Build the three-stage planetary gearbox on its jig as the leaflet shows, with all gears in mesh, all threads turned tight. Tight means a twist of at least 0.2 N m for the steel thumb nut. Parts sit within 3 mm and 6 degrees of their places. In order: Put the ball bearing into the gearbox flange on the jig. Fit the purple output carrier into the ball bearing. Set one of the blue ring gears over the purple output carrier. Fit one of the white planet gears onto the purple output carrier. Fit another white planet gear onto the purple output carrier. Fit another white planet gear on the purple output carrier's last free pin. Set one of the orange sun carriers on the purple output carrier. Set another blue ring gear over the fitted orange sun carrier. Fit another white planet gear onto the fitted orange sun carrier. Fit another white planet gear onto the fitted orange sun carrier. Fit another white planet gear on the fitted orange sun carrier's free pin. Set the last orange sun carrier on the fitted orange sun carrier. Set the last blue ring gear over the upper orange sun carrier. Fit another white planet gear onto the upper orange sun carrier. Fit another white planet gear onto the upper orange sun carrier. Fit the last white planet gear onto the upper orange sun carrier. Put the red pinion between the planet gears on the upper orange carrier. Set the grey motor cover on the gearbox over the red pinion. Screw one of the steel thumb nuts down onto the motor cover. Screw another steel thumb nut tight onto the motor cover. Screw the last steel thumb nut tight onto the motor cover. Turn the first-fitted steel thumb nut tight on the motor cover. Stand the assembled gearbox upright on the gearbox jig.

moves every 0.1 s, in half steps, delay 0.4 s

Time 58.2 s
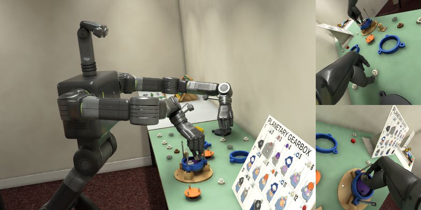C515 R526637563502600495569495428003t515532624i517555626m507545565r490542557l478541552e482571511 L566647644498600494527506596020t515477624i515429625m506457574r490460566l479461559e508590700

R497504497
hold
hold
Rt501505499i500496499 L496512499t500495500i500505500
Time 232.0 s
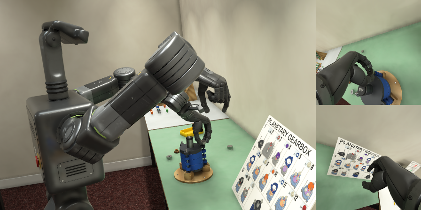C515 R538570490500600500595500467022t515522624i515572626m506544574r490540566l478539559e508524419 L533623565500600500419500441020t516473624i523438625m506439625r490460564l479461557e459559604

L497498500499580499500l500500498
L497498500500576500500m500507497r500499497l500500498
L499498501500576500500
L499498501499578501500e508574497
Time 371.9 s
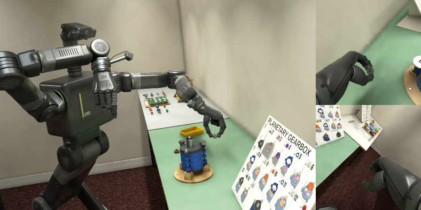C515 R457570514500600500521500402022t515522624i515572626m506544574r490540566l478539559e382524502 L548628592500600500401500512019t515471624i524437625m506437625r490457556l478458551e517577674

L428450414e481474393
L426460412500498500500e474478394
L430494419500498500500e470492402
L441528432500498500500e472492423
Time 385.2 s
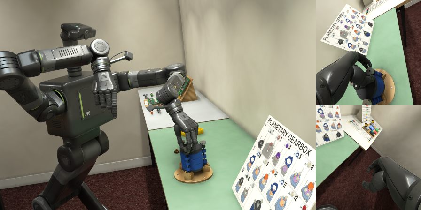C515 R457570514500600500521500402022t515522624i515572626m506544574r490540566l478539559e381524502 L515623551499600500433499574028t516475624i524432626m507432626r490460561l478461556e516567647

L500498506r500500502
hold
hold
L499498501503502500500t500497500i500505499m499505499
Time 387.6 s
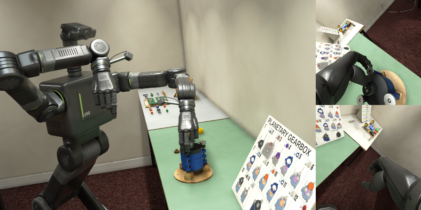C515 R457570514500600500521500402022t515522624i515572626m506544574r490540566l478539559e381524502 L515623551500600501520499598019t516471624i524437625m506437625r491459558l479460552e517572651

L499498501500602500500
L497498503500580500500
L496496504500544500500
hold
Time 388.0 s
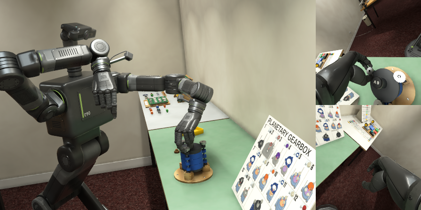C515 R457570514500600500521500402022t515522624i515572626m506544574r490540566l478539559e381524502 L515623551500600500579500561019t515470624i524437625m506437625r490458557l479459551e513576636

L497498503
hold
hold
hold
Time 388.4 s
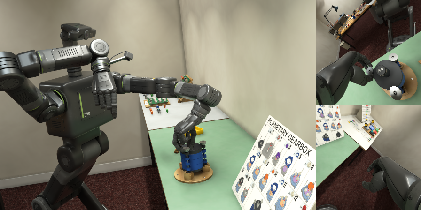C515 R457570514500600500521500402022t515522624i515572626m506544574r490540566l478539559e381524502 L515623551500600499599501512019t515471624i524437625m506437625r490458556l478459551e502575616

hold
L499498501500486500500t499494498i499503499m500503499r500499500
L499498501500466500500t500499500i500501500m500501500r500499500e532502547
L500498503500436500500t500501500i500499500m500499500r500501500
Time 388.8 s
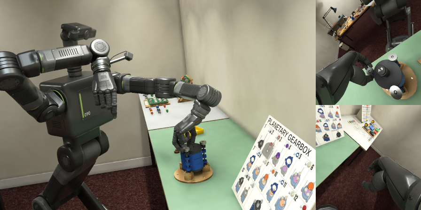C515 R457570514500600500521500402022t515522624i515572626m506544574r490540566l478539559e381524502 L515623551500600500599500511019t515471624i524437625m506437625r490458556l478459551e502575615

L500496503500412500500i500498500m500498500r500501500
L500498506500396500500t501501500i500497500m500497500
L499496504499390501500t501502500m500497500e539490615
L499496504497394500500e527466598
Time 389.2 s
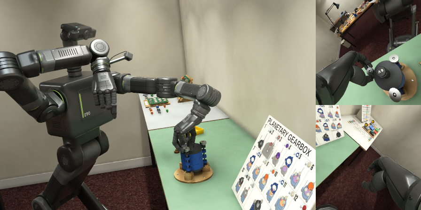C515 R457570514500600500521500402022t515522624i515572626m506544574r490540566l478539559e381524502 L515623551500600500598500521020t514472624i524437625m506437625r490457556l478459551e505575620

L499496501497404500500t500501500i500498500r500501502l500501501
L499498501499414501500
L500500503499418501500e503450525
L502498504499420499500l500500501
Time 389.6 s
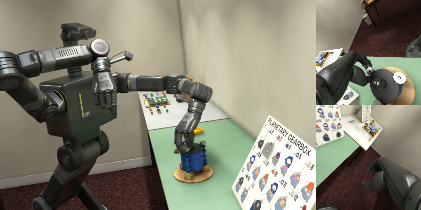C515 R457570514500600500521500402022t515522624i515572626m506544574r490540566l478539559e381524502 L515623551500600501564499577024t515474624i524434625m506434625r490458556l478459551e515576642

L500498503500422500500r500500501l501500502e499478499
L499498501500416500500r500501503l501501503e500526489
L499500501500404500500i499500500m500499500r500499504e498544473
L500498500500396500500r500500504
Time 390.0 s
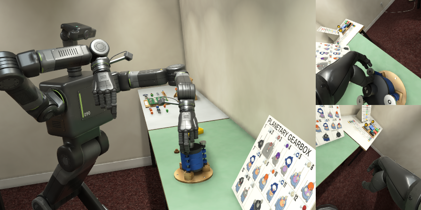C515 R457570514500600500521500402022t515522624i515572626m506544574r490540566l478539559e381524502 L515623551500600500506500600027t515475624i524433626m506433625r490459558l478460552e517566652

L501496499500388500500r500500504l500500502
L500498500501386499500r500501503
L500498503501392499500l500500502e470500407
L499496504501416499500r500500502l500500502
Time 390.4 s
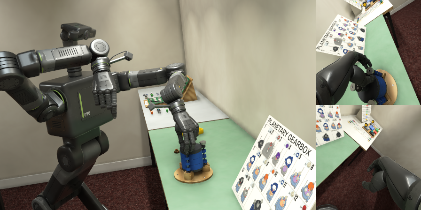C515 R457570514500600500521500402022t515522624i515572626m506544574r490540566l478539559e381524502 L515623551500600501450499586027t515475624i524433626m506433625r490460561l479460555e517568650

L499496504501454499500
Ll500500502
hold
hold
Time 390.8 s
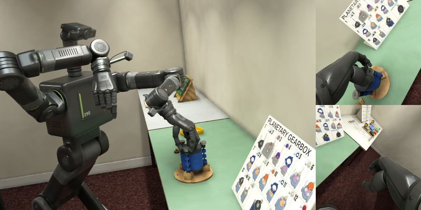C515 R457570514500600500521500402022t515522624i515572626m506544574r490540566l478539559e381524502 L515623551500600499404500528027t515475624i524432626m506432625r491460565l479460557e513569635

hold
hold
hold
L499498501
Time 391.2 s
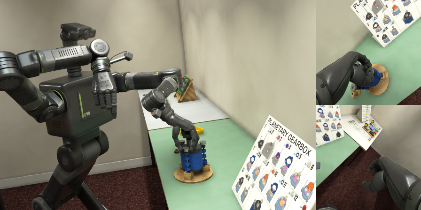C515 R457570514500600500521500402022t515522624i515572626m506544574r490540566l478539559e382524502 L515623551500600500400500508027t515475624i524432626m506432625r491460566l478461559e510569630

hold
hold
Lt500498500i500502500m500501500
L499498501500502500500t500495500i500505500m500505500
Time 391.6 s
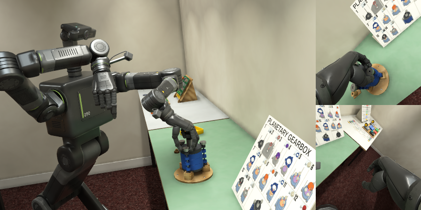C515 R457570514500600500521500402022t515522624i515572626m506544574r490540566l478539559e381524502 L515623551500600500400500508027t515475624i524432626m506432625r491460566l478461559e510569630

L499498501500506500500i500505500
L500498503500510500500t501500500i500506500m500505500
L500498503500516500500t500501500i500506500m500499500
L500498503500524500500t500496499i500502499m500501499
L500498503499546501500t500490498i499502499m500503499r500500498l501500499
L499498504499568501500t500489498r500500497l501500497e521496559
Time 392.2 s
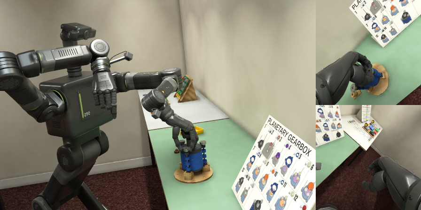C515 R457570514500600500521500402022t515522624i515572626m506544574r490540566l478539559e381524502 L515623551500600500401500511021t515472625i524437626m507435625r491460566l478461559e510569630

L499498504499588501500t500492498
L500498503500600500500t500491498i500503499m500503499r500500497
L500500503499604499500i500504498m500504498r499500497l500500498e516506568
L500498503497604500500t499489497i500505498m500505498l500500498e511496555
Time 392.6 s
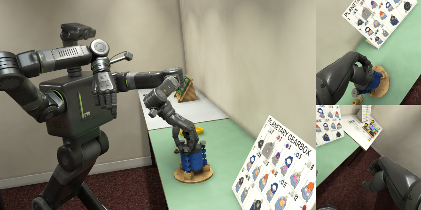C515 R457570514500600500521500402022t515522624i515572626m506544574r490540566l478539559e381524502 L515623551500600500406500535020t515472624i524438625m506436625r491460565l479461559e512569634

L501498501499598501500r500500497l500500498
L501496501499590501500l500499498
L501496501497584500500r500499497l500499498
L501498501497584500500e497526486
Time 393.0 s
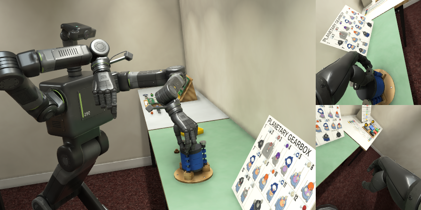C515 R457570514500600500521500402022t515522624i515572626m506544574r490540566l478539559e381524502 L515623551500600501449499586019t516471624i524438625m506436625r490460562l479460555e516569648

L500498500499586501500t498489497r500499498l500499498
L500498500499594501500e488526447
L500498500499600501500
L499498501500606500500r499499499l500499499
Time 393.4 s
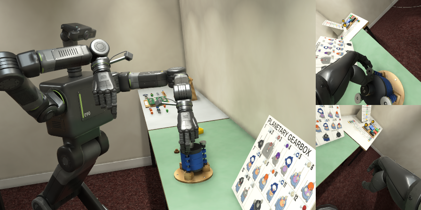C515 R457570514500600500521500402022t515522624i515572626m506544574r490540566l478539559e381524502 L515623551500600501508499600019t516471624i524438625m507436625r490460558l479460553e517571653

L499498501500608500500
L497498500499602501500
L496498502501588501500r500498499
L496498502501558501500
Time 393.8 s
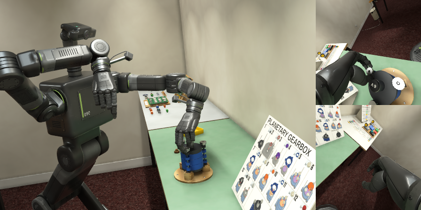C515 R457570514500600500521500402022t515522624i515572626m506544574r490540566l478539559e382524502 L515623551501600500567499574019t516471624i524438625m507436625r490459557l478459551e515576643

L496496502500526500500
L497498503500508500500
hold
L496498502
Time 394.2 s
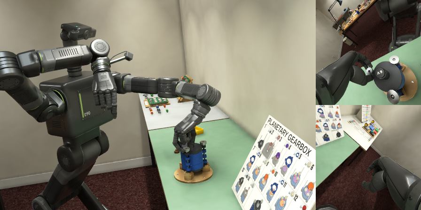C515 R457570514500600500521500402022t515522624i515572626m506544574r490540566l478539559e381524502 L515623551500600500598500518019t516471624i524438625m507436625r490457556l478458551e505576620

Lt497491497i499504499
L497498500501488499500t499496499i500501500m500502499
L497498500500470500500t500501500i500499500m500499500e529502542
L497498500500442500500
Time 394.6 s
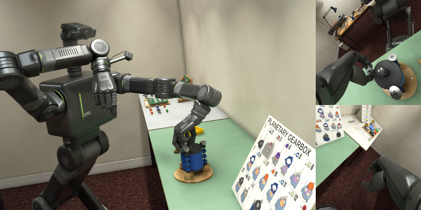C515 R457570514500600500521500402022t515522624i515572626m506544574r490540566l478539559e381524502 L515623551500600500599500511018t516471624i524438625m507436625r490457556l478458551e502575615

L497498503500418500500t500501500i500498500m500498500
L499496504499402501500t500501500i500498500m500497500e553510615
L499496504499394501500t501501500i500498500
L497496503499396501500e529484597
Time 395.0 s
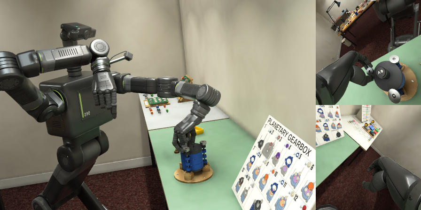C515 R457570514500600500521500402022t515522624i515572626m506544574r490540566l478539559e381524502 L515623551500600500597500524021t516473624i525437625m507436625r490457556l478458551e504575619

L497496503499402501500i500498500r500501501l500501501e520460575
L499498501499412501500t500501500r500501502
L500498503500416500500t501500500
L500498503499420499500l501500501
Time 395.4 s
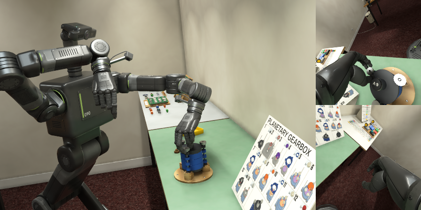C515 R457570514500600500521500402022t515522624i515572626m506544574r490540566l478539559e381524502 L515623551501600501560499580025t516474625i525435625m507433625r490457556l478458551e514576640

L500498503499420499500r500500501e499472504
L499500501500416500500r500500502l500500501e500516494
L500498500499412501500t499500500i499499500r500500503l500501502e498530479
L500498500500404500500r500502506l501503503
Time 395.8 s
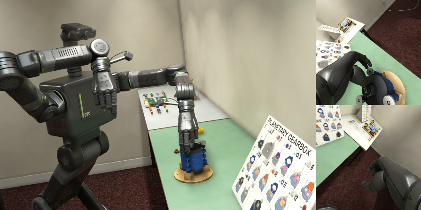C515 R457570514500600500521500402022t515522624i515572626m506544574r490540566l478539559e381524502 L515623551500600501503499600027t516475625i525433625m507433625r490458557l478459552e517568652

L500494500500396500500l501501503
L499496501501400499500
L500498503501410499500r500500502l500500502
L500498503501440499500r500500502
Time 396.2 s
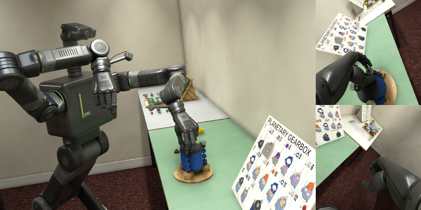C515 R457570514500600500521500402022t515522624i515572626m506544574r490540566l478539559e381524502 L515624551499600500447500585027t516474625i524433625m507433625r490458560l478459553e517568651

L500500503500472500500l500500502
Ll500500502
hold
hold
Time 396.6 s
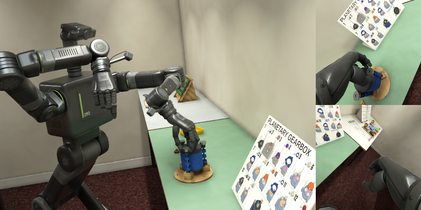C515 R457570514500600500521500402022t515522624i515572626m506544574r490540566l478539559e381524502 L515623551500600500407500536027t515475625i524432625m507433625r490460565l479461556e514568638

L499498501500502500500t500495500i500504500m500504500l501500501
L499498501500504500500t500494500i500505500
L500498503500508500500m500504500e502492504
L500498503500510500500t500500499i500505500m499500500
